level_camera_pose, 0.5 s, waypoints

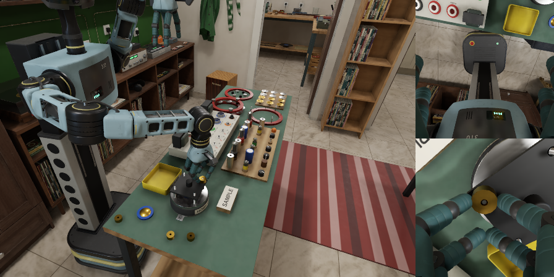R -11 577 630, 0 100 0, -83 0 -56, 21, tips 19 -19 131, 19 19 131, -19 8 128, -19 -7 127. L -129 170 852, 0 100 0, -19 0 -98, 112, tips 19 66 131, 19 -66 131, -19 -66 131, -19 66 131. Base. Camera 680, 2 56 83, 100 -3 0
R497644408500600500417500444021t500500500i500500500m500500500r500500500 L468543463500600500481500402112t500500500i500500500m500500500r500500500 B500500500

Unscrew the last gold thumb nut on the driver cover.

R502644408500600500409500541031t500494500i500505500m500513503r500485503
